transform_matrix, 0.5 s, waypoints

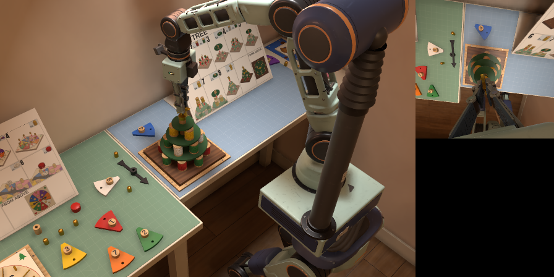R 454 152 226, -1 0 -100, 40 -92 0, 7. Base. Camera -401 780 1125, 54 -46 -70, -65 -76 0
matrix: 0.916 0.400 -0.011 0.454 0.400 -0.916 -0.002 0.152 -0.010 -0.002 -1.000 0.226; gripper: 0.007
base: 0.000 0.000 0.000

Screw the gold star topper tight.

matrix: 0.901 0.433 -0.010 0.454 0.433 -0.901 -0.002 0.152 -0.010 -0.002 -1.000 0.228; gripper: 0.048
base: 0.000 0.001 0.000
